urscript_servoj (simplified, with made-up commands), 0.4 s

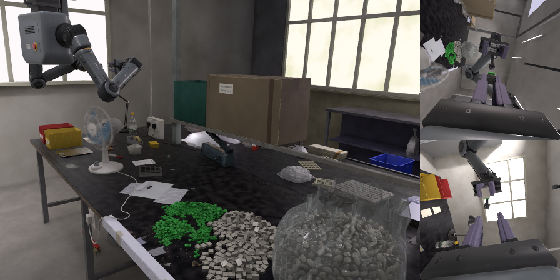R joints 11 29 -7 121 -68 21 133, 384 -39 624, 1 100 0, -4 0 100, 34. L joints 5 35 -14 132 -56 17 -42, 324 8 623, 0 -100 0, 0 0 100, 16. Torso joints 701. Base. Camera -856 -1995 697, 73 64 -24, 66 -75 3
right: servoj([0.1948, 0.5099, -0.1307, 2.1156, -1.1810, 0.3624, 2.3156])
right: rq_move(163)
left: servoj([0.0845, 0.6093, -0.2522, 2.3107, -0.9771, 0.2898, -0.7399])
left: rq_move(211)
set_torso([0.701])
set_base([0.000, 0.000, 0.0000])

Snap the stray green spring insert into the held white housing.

right: servoj([0.1942, 0.5113, -0.1292, 2.1162, -1.1813, 0.3632, 2.3162])
left: servoj([0.0844, 0.6078, -0.2537, 2.3108, -0.9766, 0.2881, -0.7405])
left: rq_move(255)
set_base([-0.016, -0.039, 0.1216])
